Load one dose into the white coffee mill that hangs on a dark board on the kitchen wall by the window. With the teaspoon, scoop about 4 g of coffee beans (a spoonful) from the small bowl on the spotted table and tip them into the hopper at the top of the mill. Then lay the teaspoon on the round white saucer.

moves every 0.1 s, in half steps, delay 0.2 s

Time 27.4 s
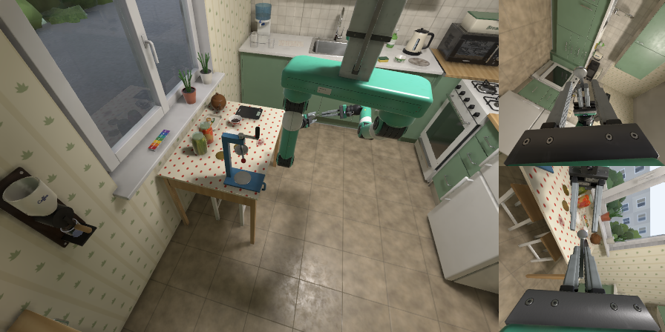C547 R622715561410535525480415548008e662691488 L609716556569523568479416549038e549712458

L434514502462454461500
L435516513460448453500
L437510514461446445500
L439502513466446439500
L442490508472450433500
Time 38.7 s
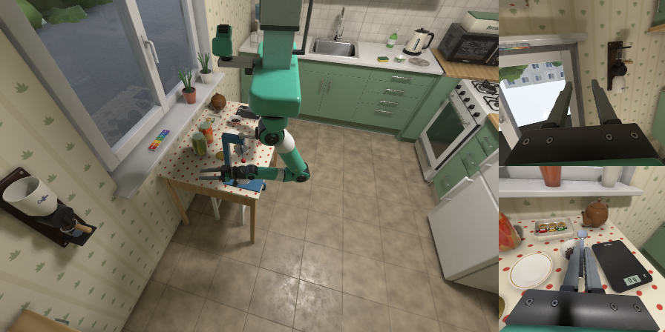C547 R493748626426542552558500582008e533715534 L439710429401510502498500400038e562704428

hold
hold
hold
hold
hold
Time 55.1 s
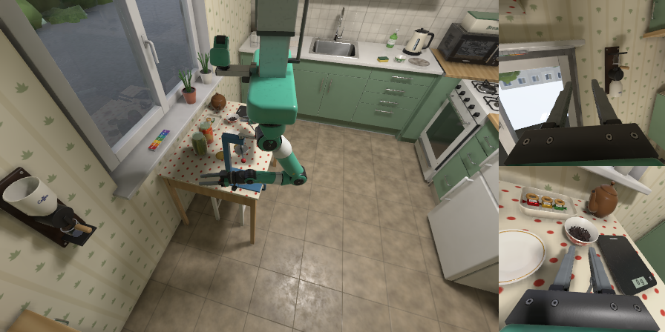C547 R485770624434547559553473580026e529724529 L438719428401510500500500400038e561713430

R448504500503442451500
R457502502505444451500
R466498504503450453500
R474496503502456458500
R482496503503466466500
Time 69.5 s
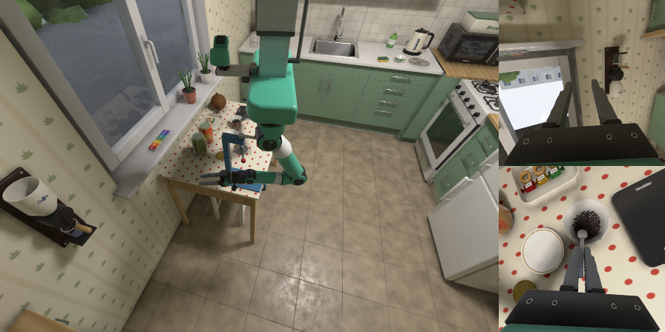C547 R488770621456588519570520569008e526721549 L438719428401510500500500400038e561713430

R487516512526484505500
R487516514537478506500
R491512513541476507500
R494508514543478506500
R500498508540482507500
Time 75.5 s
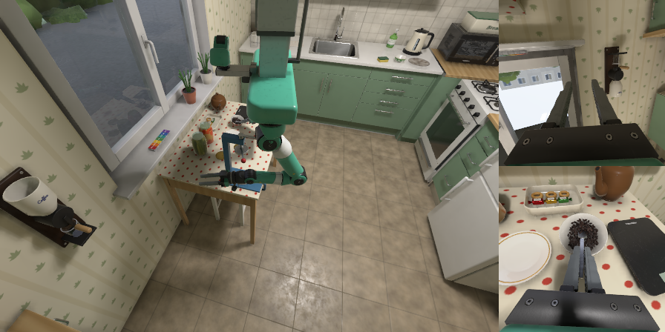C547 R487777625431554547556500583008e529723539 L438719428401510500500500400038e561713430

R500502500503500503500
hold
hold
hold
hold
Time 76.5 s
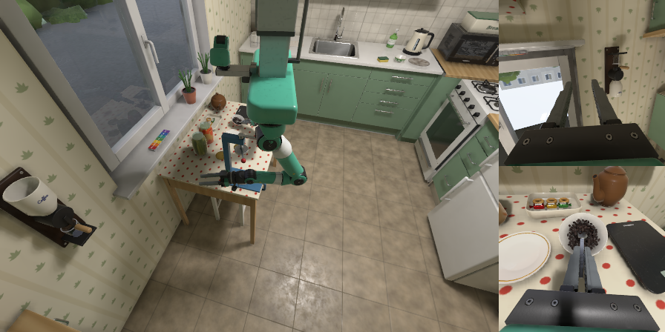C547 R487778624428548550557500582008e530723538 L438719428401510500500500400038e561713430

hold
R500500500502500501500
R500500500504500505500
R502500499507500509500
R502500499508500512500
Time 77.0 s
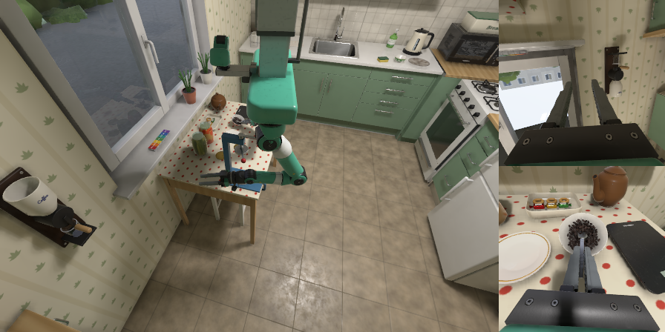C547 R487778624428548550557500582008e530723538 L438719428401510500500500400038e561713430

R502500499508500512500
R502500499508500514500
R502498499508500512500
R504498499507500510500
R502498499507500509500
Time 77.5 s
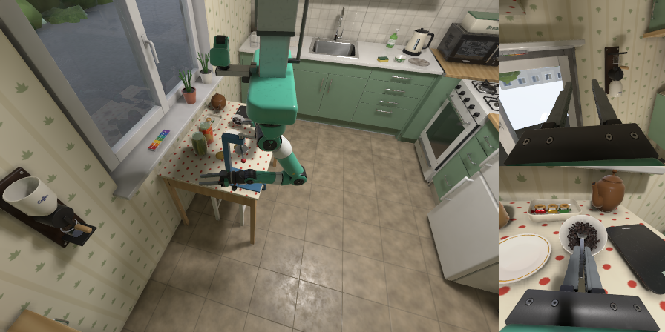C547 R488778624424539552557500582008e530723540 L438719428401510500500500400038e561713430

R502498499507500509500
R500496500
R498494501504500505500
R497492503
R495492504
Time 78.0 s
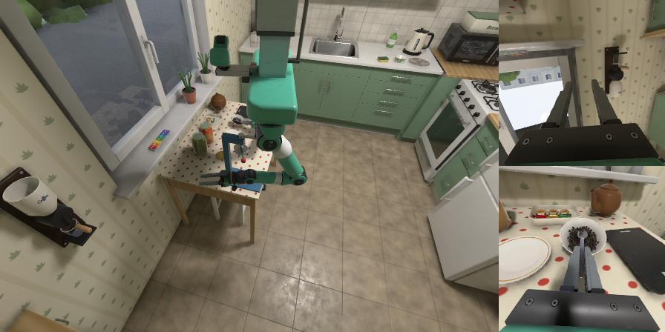C547 R488777624422533554557500582008e531723541 L438719428401510500500500400038e561713430

R493490504500500500500
R493488504499500498500
R491484505
R491480505500500500500
R493480504
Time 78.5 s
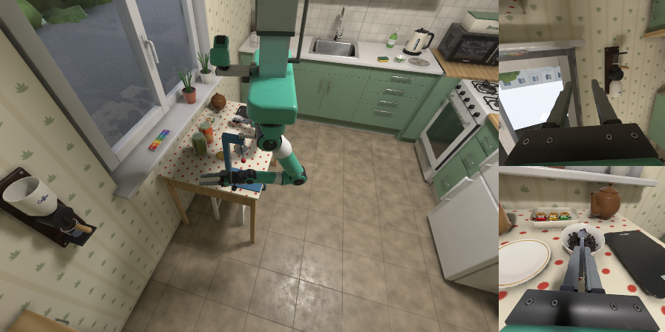C547 R487776625422532554557500582008e531723541 L438719428401510500500500400038e561713430

R495482504
R497488503501500502500
hold
hold
hold
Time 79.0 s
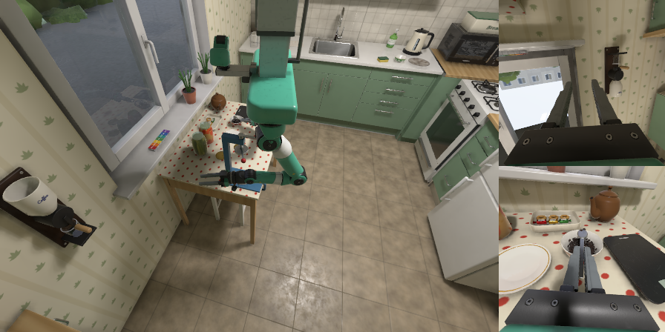C547 R486773625422532554557500582008e530723540 L438719428401510500500500400038e561713430

hold
R488490501500496500500
R475476501500492500500
R451454502501484502500
R425432499502476501500
R396406494502468501500
R372384489502460501500
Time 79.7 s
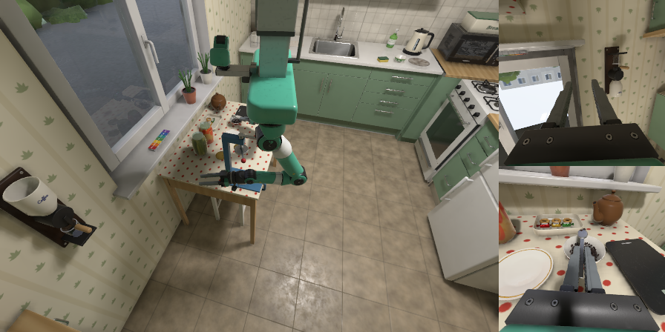C547 R483770626420532551554500584008e530723540 L438719428401510500500500400038e561713430

R355366479501454502500
R346356470501452502500
R342352458500452500500
R341352448500454500500
R344350437500456500500
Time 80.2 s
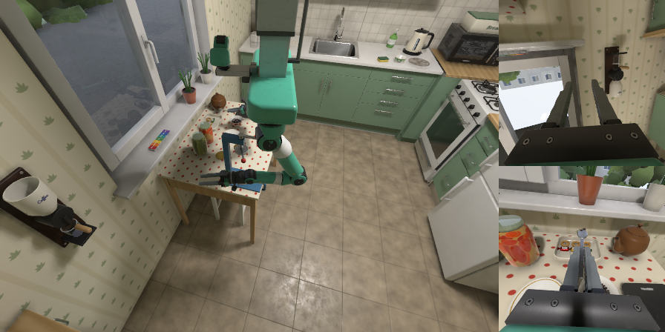C547 R457747623409531528530500596008e526722546 L438719428401510500500500400038e561713430

R350350427501458502500
R355350417501460502500
R359350409499460502500
R365350401498462501500
R370348394500464500500
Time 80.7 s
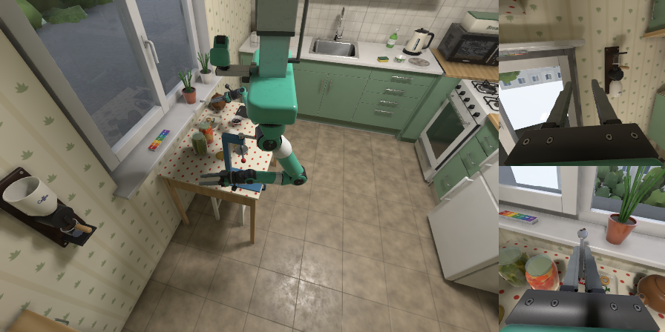C547 R429719611405531503503499600008e516717557 L438719428401510500500500400038e561713430

R376348388500466500500
R382350380500466500500
R391350375500468500500
R398350369500470500500
R405350365501472502500
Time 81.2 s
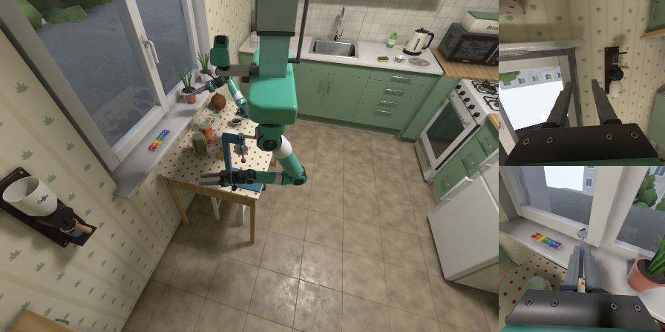C547 R405691591407532481480500598008e498706566 L438719428401510500500500400038e561713430

R411350359499472502500
R421350354499474502500
R430350352498474501500
R440354351500476500500
R449360352501478498500
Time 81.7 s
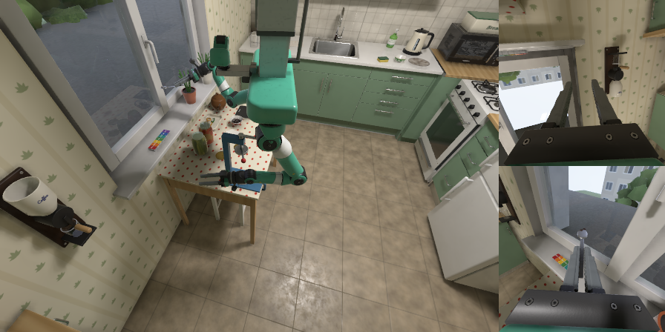C547 R388663565412532464462500593008e478689566 L438719428401510500500500400038e561713430

R461376365501480498500
R471396384503484497500
R482422409501486498500
R489446432503490497500
R494468458501494498500
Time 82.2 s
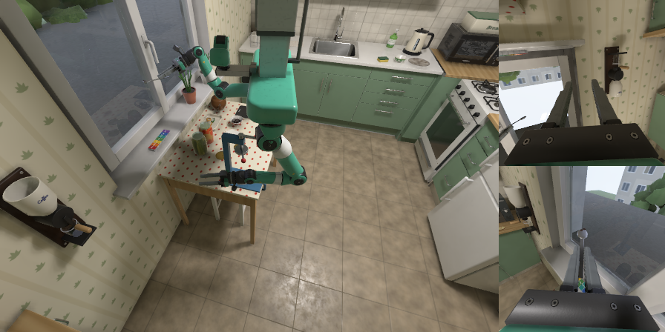C547 R379641542418533454451500587008e462669558 L438719428401510500500500400038e561713430

hold
hold
hold
hold
hold
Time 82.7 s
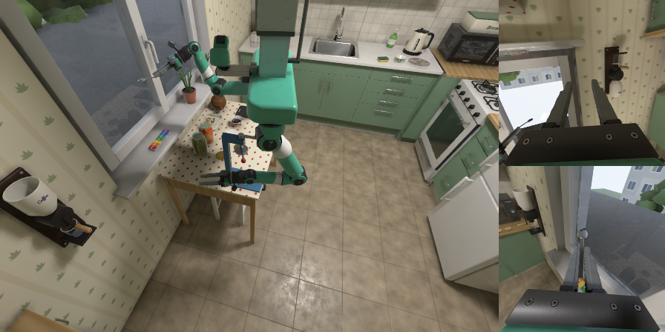C547 R378634533420535451447500585008e459662553 L438719428401510500500500400038e561713430

B502504502
B505512506
B510522511
B515531516
B520539520
B523547524
B526554528
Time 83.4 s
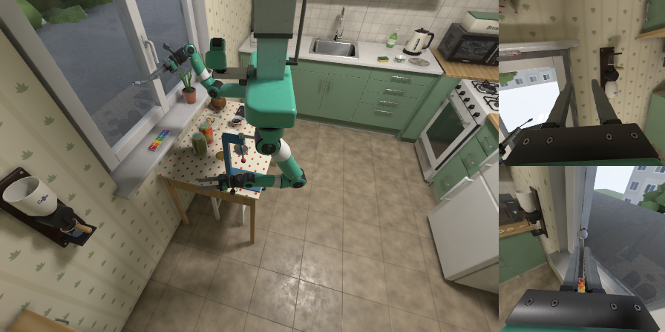C547 R373634522422535449445500584008e453662545 L436719419401510497503500400038e558713424

B528559531
B530563533
B531566534
B532569535
B532569535
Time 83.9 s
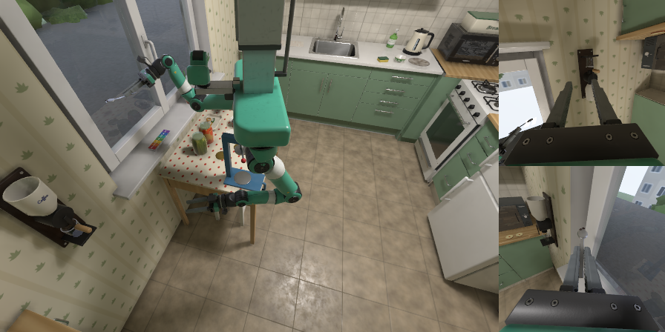C547 R355634482427535442437500578008e432662512 L427719385401510488513500401038e549713401

B532568535
B531566534
B529562532
B527557529
B524551526
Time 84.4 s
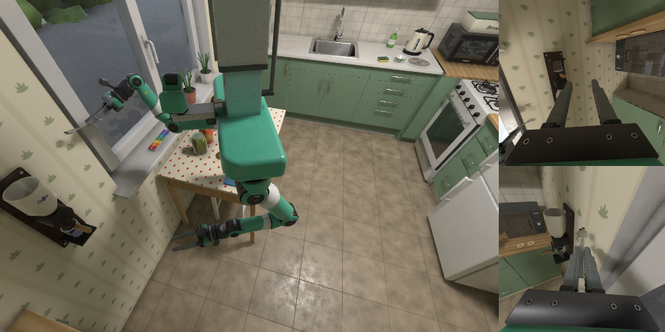C547 R338634428434535433429500570008e412662467 L422719341403510476524500403038e541713372

B522545523
B518537519
B514528515
B509518510
B505509505
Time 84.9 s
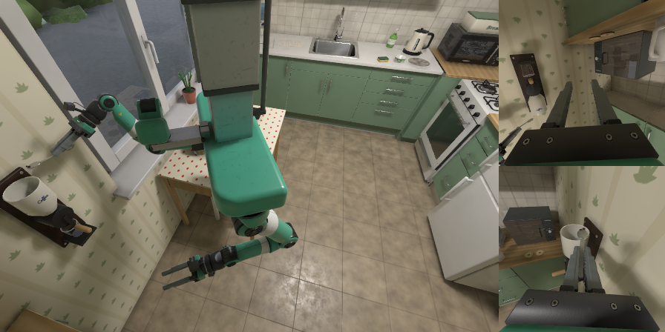C547 R330634388440535428423500563008e400662434 L421719308406510467533500405038e537713350

hold
hold
hold
hold
hold
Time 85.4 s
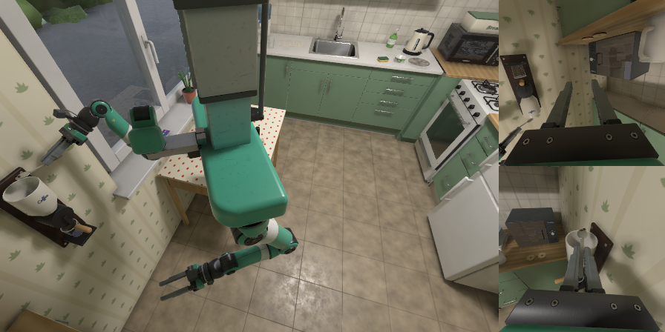C547 R329634380442535427422500562008e398662427 L421719301407510466534500406038e536713345

R496502495
R491506490
R482512480
R473516472503500503500
R473520470509500510500
R478520473518500520500
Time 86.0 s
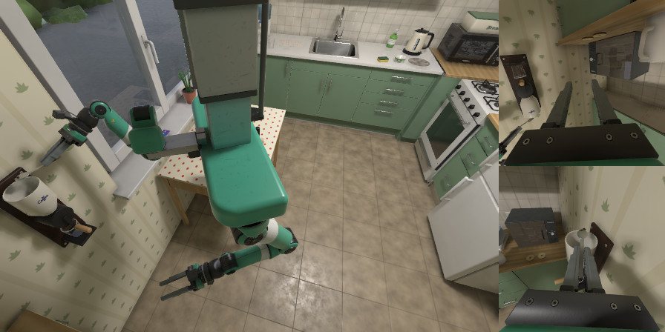C547 R328635379442535427422500562008e398662426 L421719302407510466534500406038e536713345

R486518481530500531500
R495514489539500541500
R498510494545502547500
R501506496547502549500
R501502498544500544500
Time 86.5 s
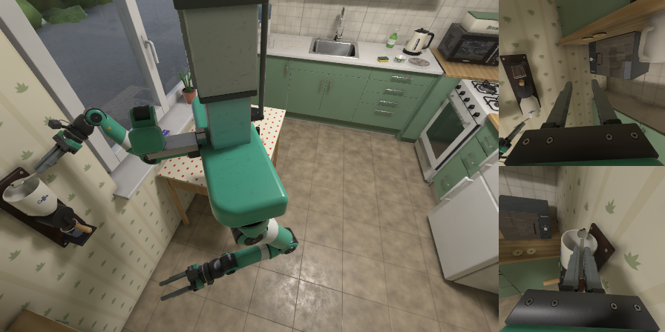C547 R324638374437536431423482561008e398663421 L421719302407510466535500406038e536713345

R501500498535500536500
R502498501
R504498501509500508500
R506494507491500490500
R510490512479500477500
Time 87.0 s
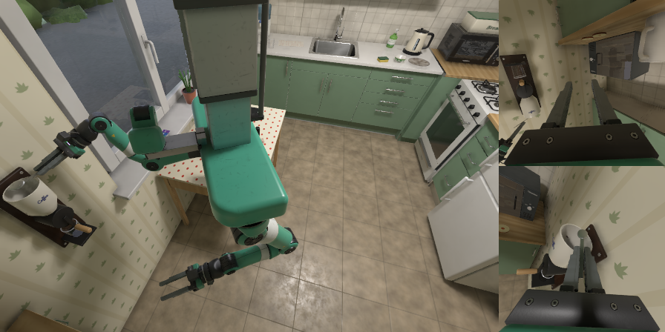C547 R324639374428535440432449552008e400668416 L421719302407510466535500406038e536713345

R514484519465500464500
R517482524458500456500
R518480526453500451500
R518480526453500451500
R516484520461500459500
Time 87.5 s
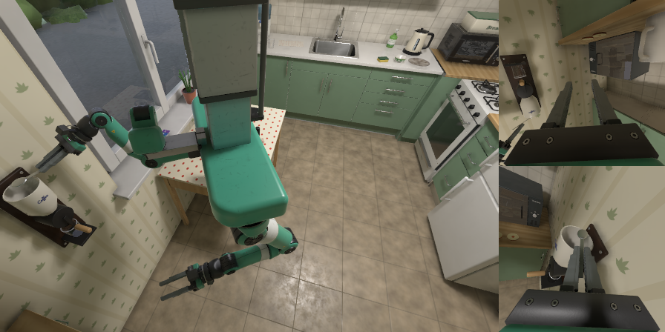C547 R326637376432536436427464557008e399665420 L421719302407510466534500406038e536713345

R513488515470500469500
R509492508
R504496505
hold
hold
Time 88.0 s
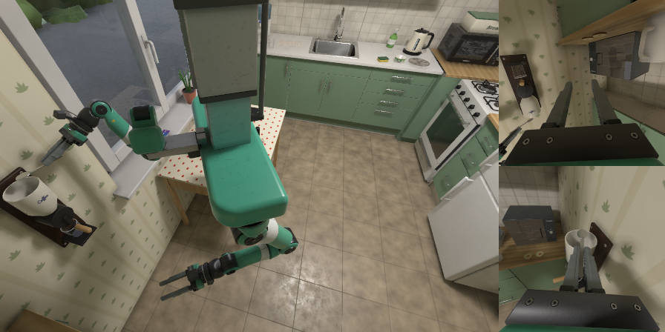C547 R329634380441536427422498562008e398662426 L421719302407510466534500406038e536713345

hold
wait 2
B499498499
B496492496
B491483491
B486474486
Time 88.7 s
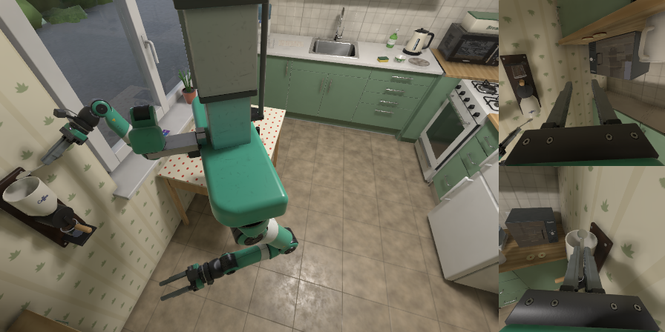C547 R329634380442535427422500562008e398662427 L421719302407510466534500406038e536713345

B482465481
B477457477
B473450474
B470445471
B468440468
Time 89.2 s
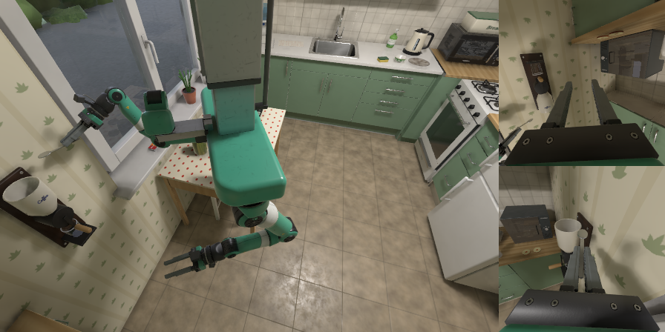C547 R332634403438535430425500566008e404662446 L421719320405510471530500404038e538713358

B465437466
B464435464
B463434464
B464434464
B464435466
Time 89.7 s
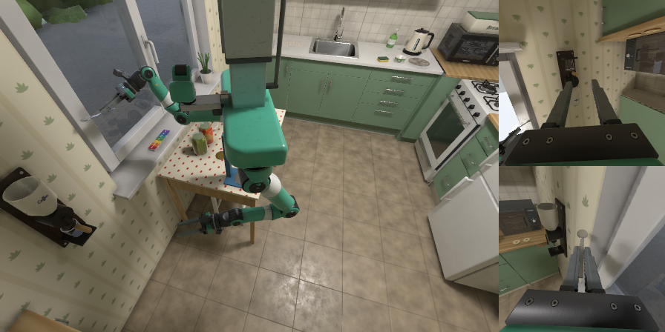C547 R345634452431535437433499574008e420662487 L423719360402510481519500402038e544713385

B466439467
B469443469
B472449472
B476455476
B480462480
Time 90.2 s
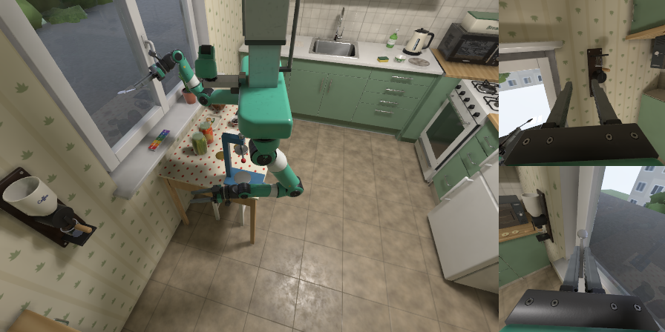C547 R364634503424535446442500581008e443662529 L431719402401510493507500400038e553713412

B484470484
B489479489
B494489494
hold
hold
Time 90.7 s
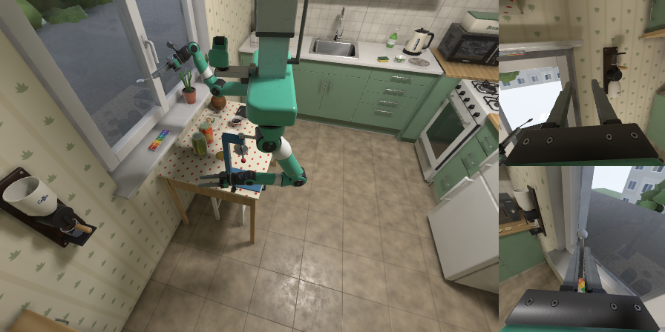C547 R378634531420536451447500585008e458662551 L438719426401510500501500400038e560713427

hold
hold
hold
R505510509500502500500
R513524523499506498500
R527546544501512496500
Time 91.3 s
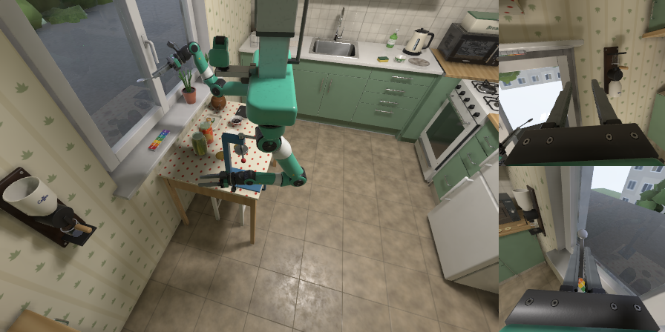C547 R378634531420535451448499585008e458662552 L438719426401510500500500400038e560713428

R542568565500518494500
R558594587502524491500
R573618608502528491500
R587634623501532489500
R598646632501534487500
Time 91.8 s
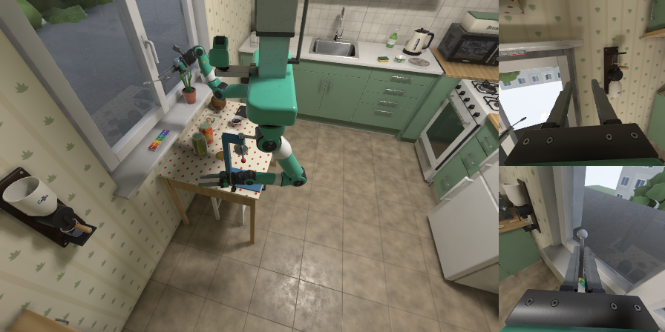C547 R383642540417537458454500589008e462670555 L438719426401510500500500400038e561713428

R607648634501536487500
R615652631501538487500
R620650628501538487500
R625652624500538485500
R629650621500538485500
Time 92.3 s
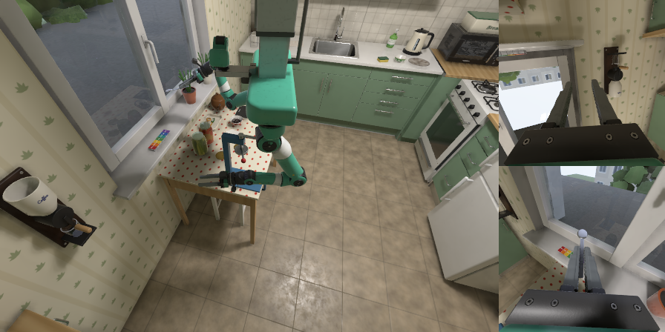C547 R400668563413543476475502597008e479693562 L438719426401510500500500400038e560713428

R633650616500536485500
R638650612500538485500
R641650607500538485500
R644650602500538485500
R647650597500538485500
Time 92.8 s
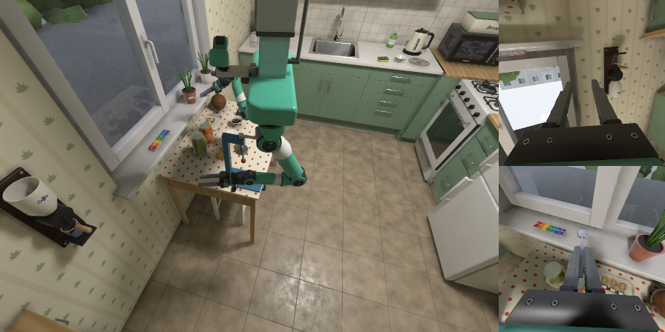C547 R424696586414550497499504600008e502711559 L438719426401510500500500400038e560713428

R651652592500540485500
R654652587500540485500
R656652580499540484500
R657654575499540484500
R657652569497540484500
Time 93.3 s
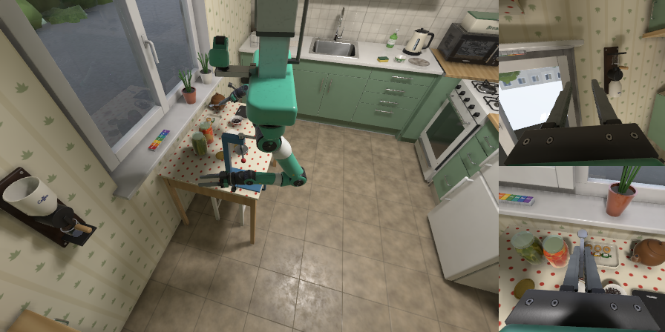C547 R451724604420557517523503597008e520721547 L438719426401510500500500400038e561713428

R653648562497540484500
R638632552498536486500
R619614543498532486500
R590588532499524490500
R565564523500518492500
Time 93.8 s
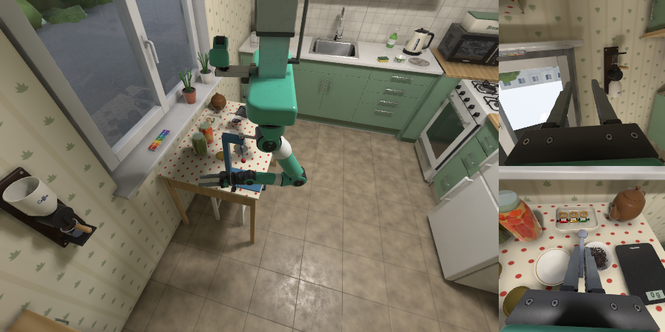C547 R477749616430564533545502590008e528723537 L438719426401510500500500400038e561713428

R539538514
R521520507
hold
hold
hold
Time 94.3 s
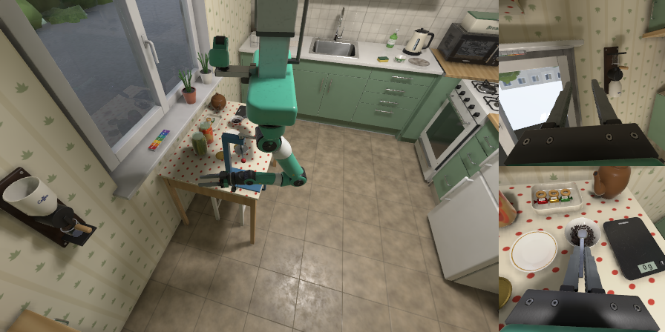C547 R492763621439567542556499583008e529723535 L438719426401510500500500400038e561713428

hold
R496504501493502496500
R492510500485506492500
R484518501473508487500
R480524502463512481500
R478526502457514481500
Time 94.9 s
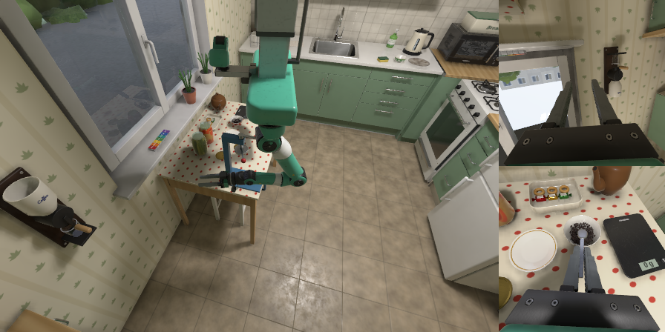C547 R492765621442570540558501582008e529723536 L438719426401510500500500400038e561713428

R478526502453516480500
R481524506453520482500
R481520507454522486500
R484518511466520491500
R485516513
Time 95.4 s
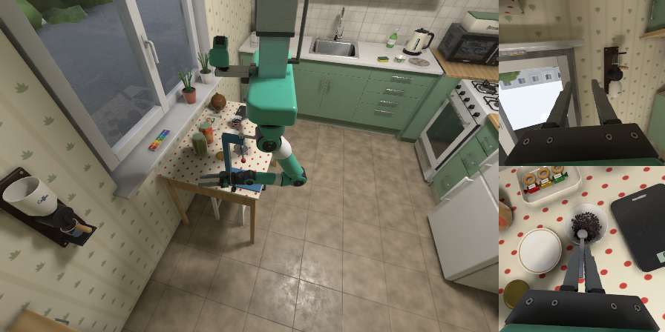C547 R488769622454586524566516573008e526721547 L438719426401510500500500400038e561713428

R484516515502500499500
R484516515520488503500
R486516517535478507500
R487514514542476509500
R493508512544476508500
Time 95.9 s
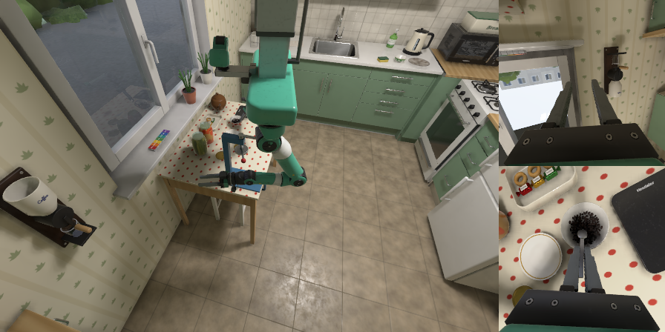C547 R485773624457588520569519570008e523719554 L438719426401510500500500400038e561713428

R499500511543480506500
R508490506535484507500
R517480501523490506500
R529478500505498503500
R535476500487506498500
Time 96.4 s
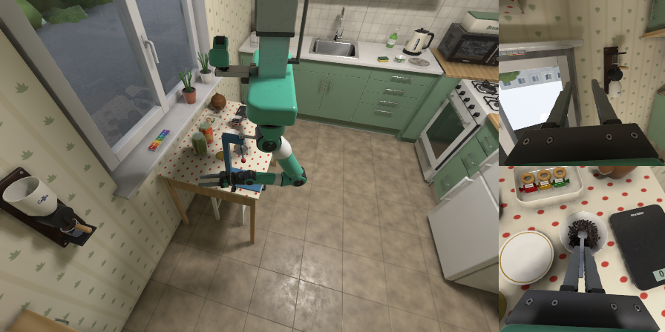C547 R484774626449579534559503581008e526721546 L438719426401510500500500400038e561713428

R536482502471514494500
R533486505460520493500
R521496508456524492500
R509504510454526492500
R495510512460522493500
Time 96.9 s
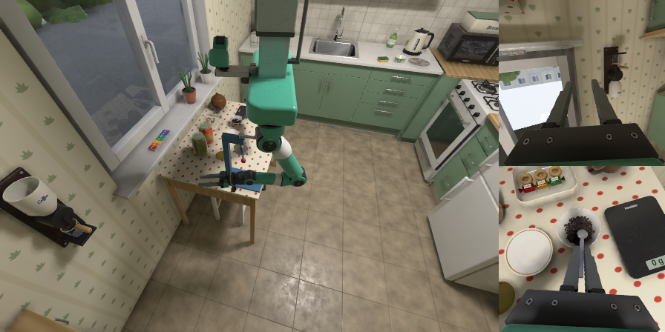C547 R490770626452583529563510577008e527721548 L438719426401510500500500400038e561713428

R486514510471518494500
R482516509493504498500
R479516508513492502500
R478516504531482506500
R478514502540476507500
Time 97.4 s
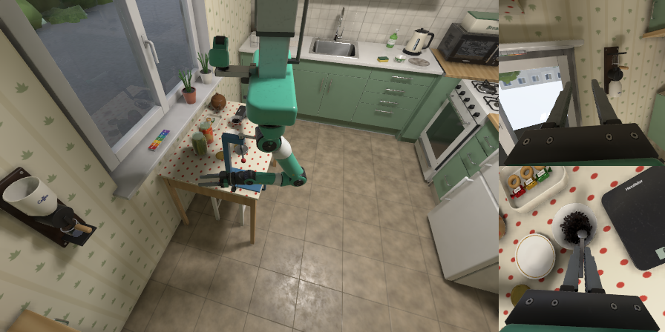C547 R489772629458589517571521567008e524716559 L438719426401510500500500400038e561713428

R481510499543476506500
R487504498543478506500
R494494493538482508500
R503484489529488508500
R512478484514494504500
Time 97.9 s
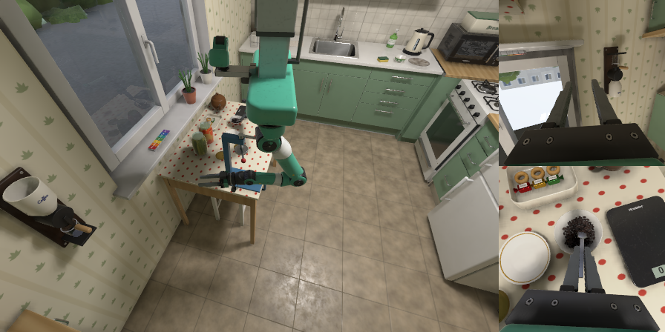C547 R486774629451581531560506580008e525720551 L438719426401510500500500400038e561713428

R517476480498500501500
R523480479482508495500
R522484481469514492500
R517492487460520493500
R507498496456524492500
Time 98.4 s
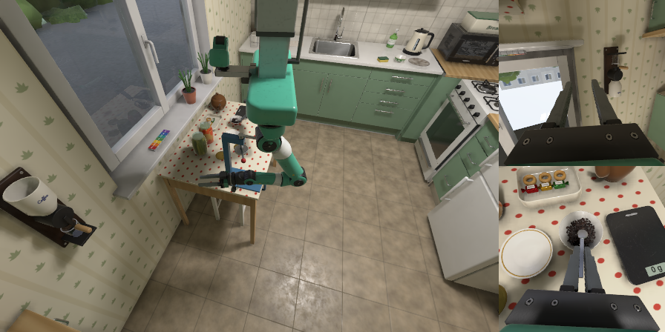C547 R488770625449579534559503581008e527722545 L438719426401510500500500400038e561713428

R498508501456526492500
R491512507459526493500
R488514508471518494500
R486514510485508498500
R486514510502498499500
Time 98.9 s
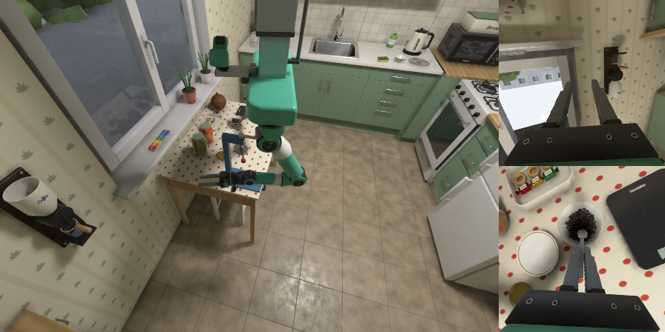C547 R489771625457588518571520568008e525719553 L438719426401510500500500400038e561713428

R484514509518490503500
R484512509526484505500
R483512507533480505500
R488508508535480507500
R491508505536482508500
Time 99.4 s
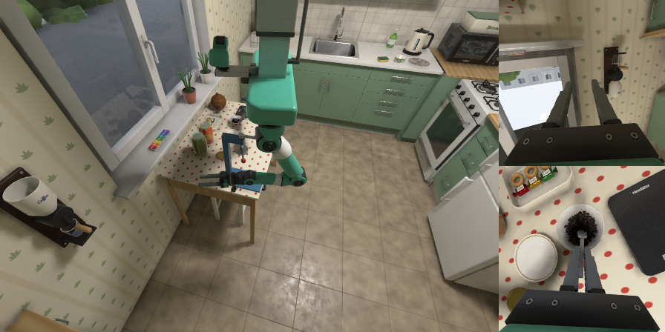C547 R486773627457588519570519569008e524718556 L438719426401510500500500400038e561713428

R498508501535484515500
R505510496535488521500
R512512490537492529500
R517516487537496535500
R519518486538498537500
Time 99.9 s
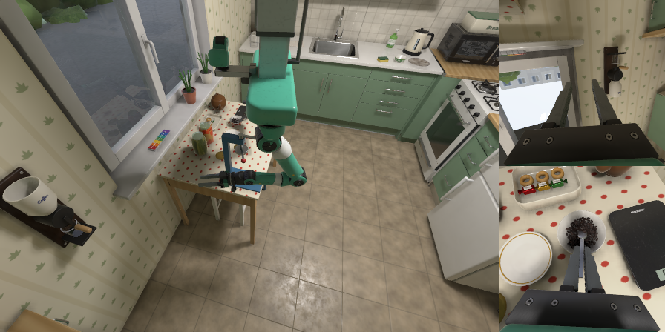C547 R485775627446577534559506580008e526721548 L438719426401510500500500400038e561713428

R521520486536498538500
R518518491532500532500
R515514494525500528500
R512510497516502518500
R506506498
